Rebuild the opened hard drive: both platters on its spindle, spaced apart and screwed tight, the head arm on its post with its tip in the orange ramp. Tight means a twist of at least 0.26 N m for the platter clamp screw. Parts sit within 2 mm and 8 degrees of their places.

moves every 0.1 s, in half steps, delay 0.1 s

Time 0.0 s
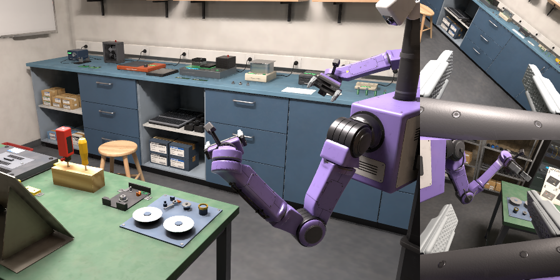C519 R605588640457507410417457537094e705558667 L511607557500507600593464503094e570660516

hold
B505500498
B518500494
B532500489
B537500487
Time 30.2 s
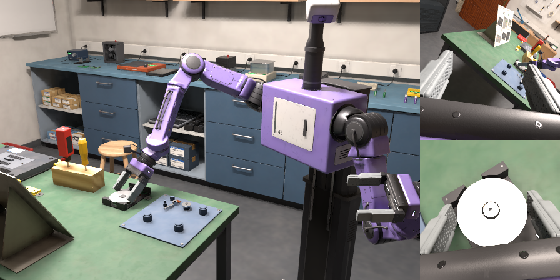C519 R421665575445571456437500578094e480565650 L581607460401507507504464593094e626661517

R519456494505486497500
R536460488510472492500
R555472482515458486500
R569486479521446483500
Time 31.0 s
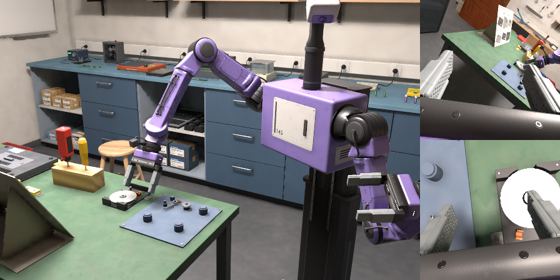C519 R440658569480585452406498535094e492548634 L581607460400507507504464593094e626661517

R582504484531434491500
R582504482532434495500
R580504482533434499481
R578502483531434501500
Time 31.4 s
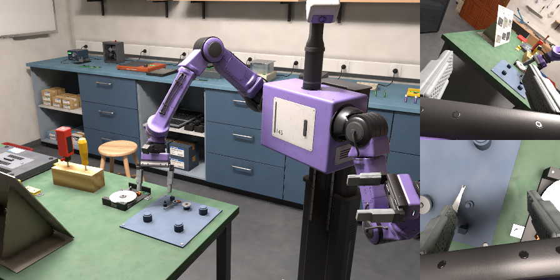C519 R455659566500594465400498496079e499546623 L581607460401507507504464593094e626661517

R577500485532436505471
R575500486530436508500
R573502486529436510492
R572502484527434512500
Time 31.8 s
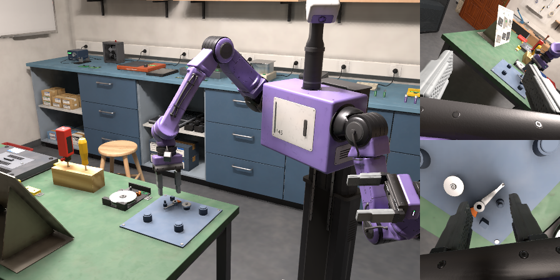C519 R468659563506599484410499457042e507544612 L581607460401507507504464593094e626661517

R564502486523440513500
R555506488519448512500e547498463
R539508491514464509500e526500478
R523508495510478506500e506502490
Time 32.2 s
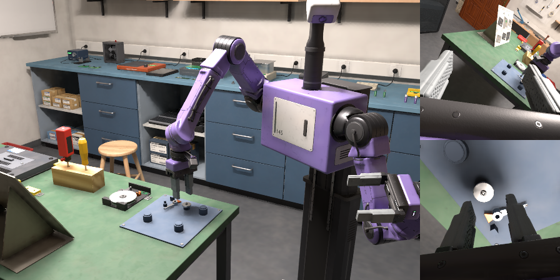C519 R478659561501600498428500430042e516544605 L581607460400507507504464593094e626661517

R510506498
hold
hold
hold
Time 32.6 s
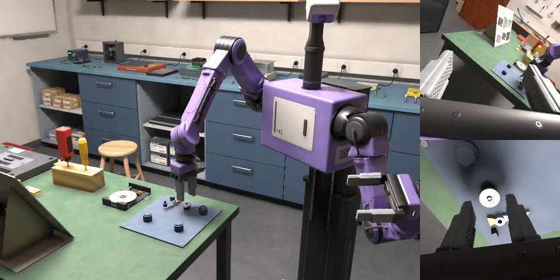C519 R479660561500600500431500427042e516544605 L581607460401507507504464593094e626660517

R500506500
R500512500
R498522502
R500530502
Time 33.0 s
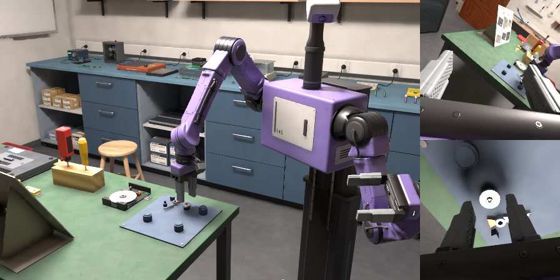C519 R479662561500600500431500427042e515545604 L581607460401507507504464593094e626660517

R500532502
R500528500
R500520500
hold
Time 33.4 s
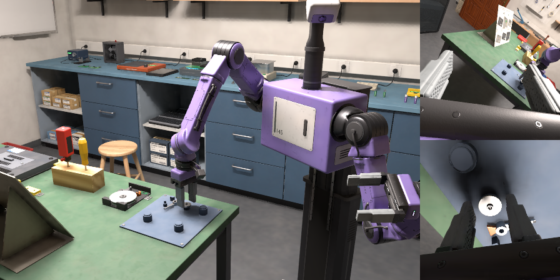C519 R479667561500600500431500428042e513548602 L581607460401507507504464593094e626660517

R500504500
hold
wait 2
R500500500500500500477
hold
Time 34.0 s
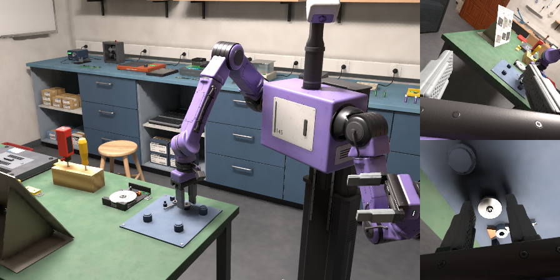C519 R479668561500600500431500428042e513548602 L581607460401507507504464593094e626660517

hold
hold
R500498502
R500496502
R498486500500498500500
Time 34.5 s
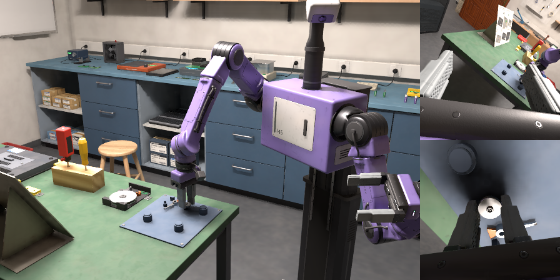C519 R479667561500600500431500427030e513548602 L581607460401507507504464593094e626660517

R498474500
R486464503500484500500
R467464509500464500500
R442472515500436500500
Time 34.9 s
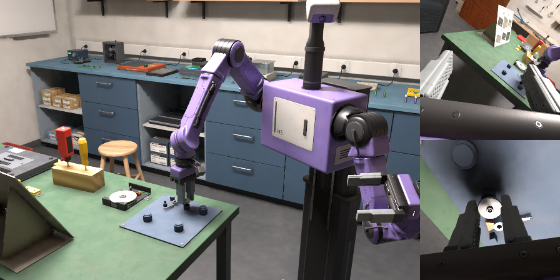C519 R477662561500600500438500422030e513545605 L581607460400507507504464593094e626660517

R417484522500410500500
R399494526502392500500
R391500528502382500500
R391502528500380500500e412552564
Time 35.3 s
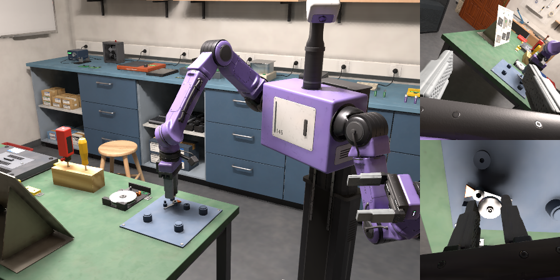C519 R461660565501600500493500400030e500549615 L581607460401507507504464593094e626660517

R391502528500380500500e418558565
R391500528500380502500e427564561
R389500528500380502500
R391502528500380502500
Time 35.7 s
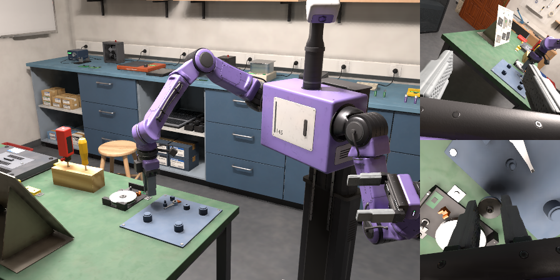C519 R442660570501600500562500421030e486560625 L581607460401507507504464593094e626661517

R393502527500382500500
R405506523500394500500
R422510519498414502500
R449514511498442502500
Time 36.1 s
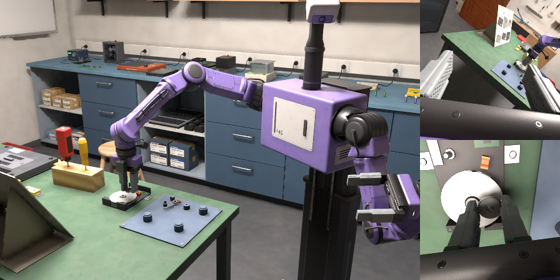C519 R425661575501600500597499475030e479573629 L581607460401507507504464593094e626661517

R475514506498468502500
R492510500
hold
hold
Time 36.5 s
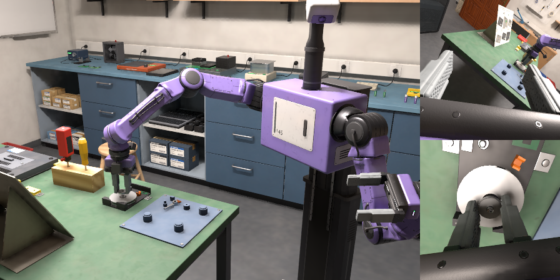C519 R422663576500600500599500489030e479577629 L581607460401507507504464593094e626661517

hold
R502502500
R502504500
R502508500
R502512500
R500514500
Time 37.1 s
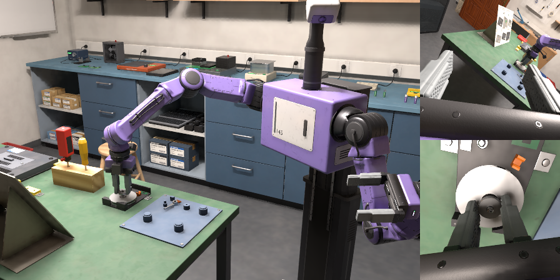C519 R422664575500600500599500488030e478577629 L581607460401507507504464593094e626661517

R500514500
R500510500
R500512502
hold
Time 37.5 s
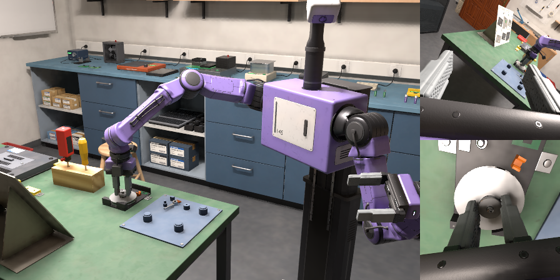C519 R422665575499600500599501488030e478578628 L581607461400507507504464593094e626661517

hold
R500510502
R500506502
R498502502
R498496502
hold
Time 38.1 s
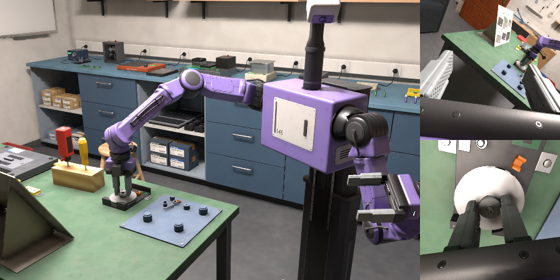C519 R422665575500600500599500488030e478578629 L581607460400507507504464593094e626661517

hold
hold
R500500500
hold
hold
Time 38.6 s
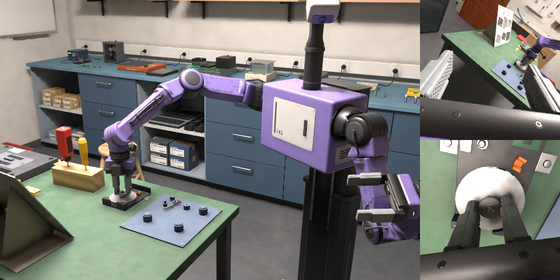C519 R422665576500600500599500488030e478577629 L581607460401507507504464593094e626661517

R500502500
hold
R500504500
R500506500
R500508500
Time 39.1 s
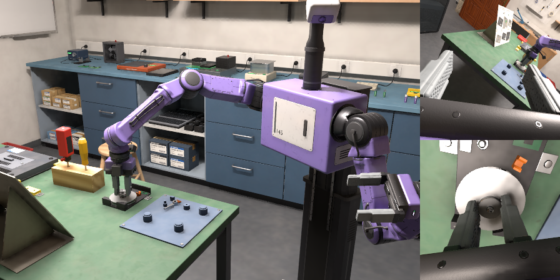C519 R422666576500600500599500488030e478578628 L581607460401507507504464593094e626661517

R500508500
hold
hold
R500502500
hold
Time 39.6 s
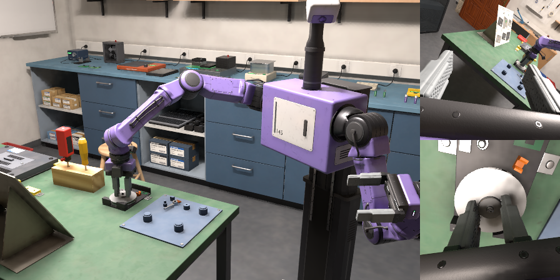C519 R422666576500600500599500488030e478578628 L581607460401507507504464593094e626661517

hold
R500502500500544500500
R500502500500588500500
R500502500500622500500e507490484
R500502500500630500500
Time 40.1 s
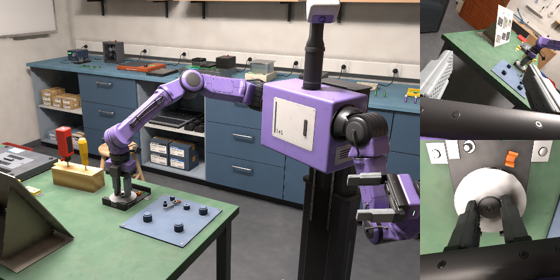C519 R422666576500600500587500450030e479577626 L581607460400507507504464593094e626661517

R500502500500630500500
R500502500500630500500
R500502500500632500500
R500502500500632500500
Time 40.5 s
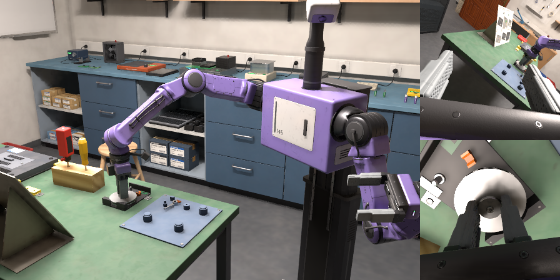C519 R422666575500600500525500403030e481575622 L581607460400507507504464593094e626660517

R500502500498632500500
R500502502498630500500
R500502502498630500500
R500502502500632500500e510498481
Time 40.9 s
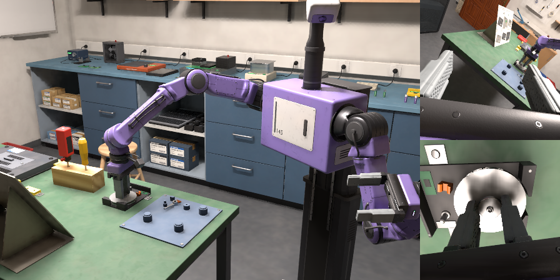C519 R422667575500600500449500414030e483573618 L581607460400507507504464593094e626660517

R500502502500632500500
R500502502500632500500
R500502502500630500500
R500502502500630500500
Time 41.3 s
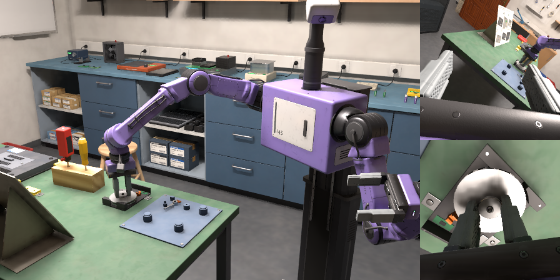C519 R422667575500600500403500477030e485573614 L581607460401507507504464593094e626661517

R500502502500630500500
R500502502500624500500
R500502502500588500500
hold
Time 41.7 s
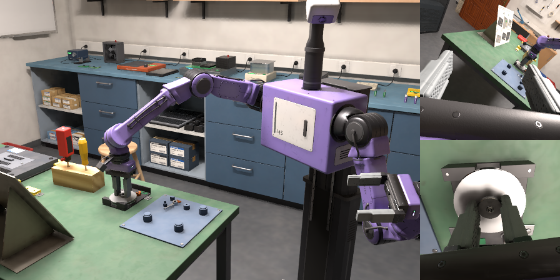C519 R422667575500600500412500548030e488573611 L581607460401507507504464593094e626661517

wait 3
R500502502500500500510
R500502502500500500508
hold
hold
